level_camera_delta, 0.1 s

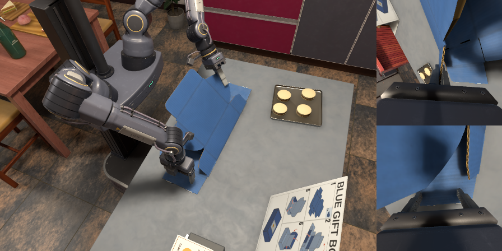R -116 894 454, 0 100 -1, 88 0 -48, 89. L 72 777 799, 42 78 -46, -36 61 71, 2. Base. Camera 1759, -8 79 60, 100 10 0

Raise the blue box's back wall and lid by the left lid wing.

R499514503501503500501 L512492490502494514523 B500500500
